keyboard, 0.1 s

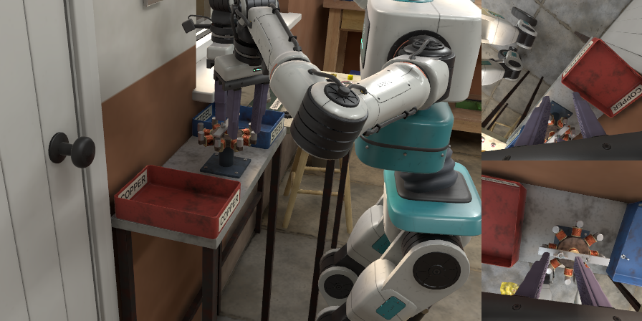R -22 460 1187, 1 100 0, 27 0 96, 46. L 22 426 1007, -4 97 25, -88 8 -46, 42. Base. Camera 619, 2 44 90, 100 -4 0

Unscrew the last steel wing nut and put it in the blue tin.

R> f8
